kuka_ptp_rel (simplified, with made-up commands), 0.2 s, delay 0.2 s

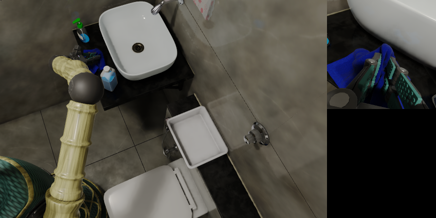R joints 124 -14 48 92 71 67 126, 802 231 834, 79 -21 -57, -25 -97 1, 14. Torso joints 471. Camera 254 -485 2108, 36 17 -92, 54 -84 6

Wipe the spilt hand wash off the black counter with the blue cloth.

PTP_REL {A1 -0.88, A2 0.46, A3 0.70, A4 -0.41, A5 -1.32, A6 0.47, A7 -1.14}
GRIP(7.8)
